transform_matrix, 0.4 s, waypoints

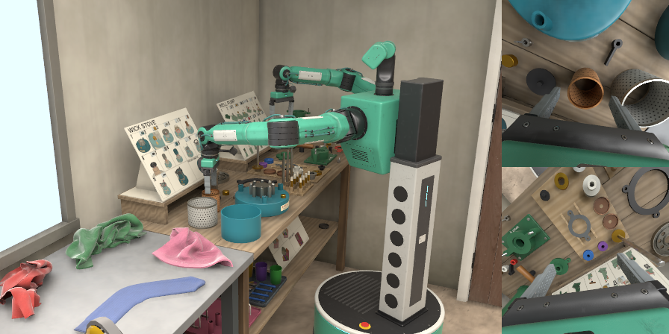R 572 80 1043, 0 0 -100, 0 100 0, 110. L 349 672 882, 0 0 -100, -64 77 0, 88. Base. Camera -1226 1819 1570, 72 -62 -30, -65 -76 0
right matrix: -1.000 0.000 -0.002 0.572 0.000 1.000 -0.002 0.080 0.002 -0.002 -1.000 1.043; gripper: 0.110
left matrix: -0.770 -0.639 0.000 0.349 -0.639 0.770 -0.001 0.672 0.001 -0.001 -1.000 0.882; gripper: 0.088
base: 0.000 0.000 0.000

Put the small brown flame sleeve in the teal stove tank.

right matrix: -1.000 0.000 -0.001 0.572 0.000 1.000 -0.001 0.080 0.001 -0.001 -1.000 1.043
left matrix: -0.777 -0.629 -0.003 0.349 -0.629 0.777 0.001 0.673 0.001 0.002 -1.000 0.851
